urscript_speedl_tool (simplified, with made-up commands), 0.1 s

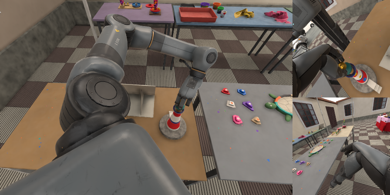R 503 404 -161, 7 67 74, 100 -6 -4, 96, tips 17 -13 122, 29 106 123, 6 107 125, -18 107 121. L 166 508 373, -1 100 1, 50 -1 86, 29, tips 17 -24 124, 26 -69 125, 6 -69 124, -13 -40 66. Base. Head 56 52. Camera 777, 0 79 62, 100 0 0

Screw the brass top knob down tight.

right: speedl(in_tool([0.000, 0.000, 0.000, 0.00, 0.00, 0.00]), a=5)
right: rq_move(0)
right: set_thumb([0.000, 0.000, 0.000])
right: set_index([0.000, 0.000, 0.000])
right: set_middle([0.000, 0.000, 0.000])
right: set_ring([0.000, 0.000, 0.000])
left: speedl(in_tool([-0.002, -0.005, -0.004, 0.01, 0.02, -2.19]), a=5)
left: rq_move(178)
left: set_thumb([0.000, 0.000, 0.000])
left: set_index([0.000, 0.000, 0.000])
left: set_middle([0.000, 0.000, 0.000])
left: set_ring([0.000, 0.000, 0.000])
set_base([0.000, 0.000, 0.00])
set_head([0.00, 0.00])
